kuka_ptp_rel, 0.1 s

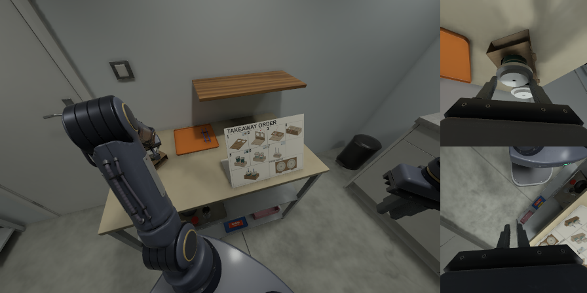R joints -10 -1 7 92 -19 95 16, 356 -234 318, 0 0 -100, 0 100 0, 14. L joints 23 13 -32 104 -32 19 38, 331 633 101, 22 49 -84, -91 41 0, 70. Torso joints 427. Base. Camera 42 41 664, 62 35 -70, 49 -87 0

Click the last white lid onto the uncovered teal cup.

L: PTP_REL {A1 -2.08, A2 -1.85, A3 -0.81, A4 0.61, A5 -1.62, A6 1.69, A7 1.40}
L: GRIP(70.2)
